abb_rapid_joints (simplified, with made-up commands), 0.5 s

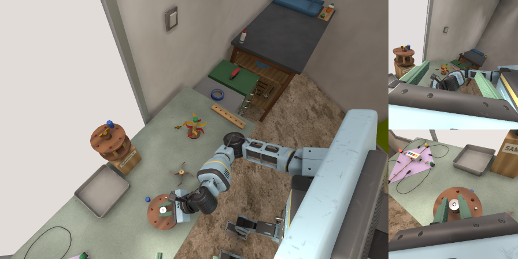R joints 80 19 -70 112 24 -79 -127, 535 26 974, 68 34 -65, 46 -89 2, 23. L joints 81 54 -23 130 -72 49 3, 399 118 1297, 28 -95 -12, -95 -29 10, 110. Torso joints 450. Base. Camera 424 75 1757, 13 -50 -86, -94 -34 5
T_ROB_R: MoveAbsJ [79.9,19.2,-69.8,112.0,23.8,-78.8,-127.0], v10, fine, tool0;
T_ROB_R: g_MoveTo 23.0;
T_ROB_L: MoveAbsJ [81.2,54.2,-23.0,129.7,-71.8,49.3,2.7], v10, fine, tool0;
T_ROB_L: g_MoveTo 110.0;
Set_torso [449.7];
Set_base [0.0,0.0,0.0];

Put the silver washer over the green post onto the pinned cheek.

T_ROB_R: MoveAbsJ [79.4,19.2,-70.1,111.5,23.1,-78.1,-126.9], v20, fine, tool0;
T_ROB_R: g_MoveTo 0.4;
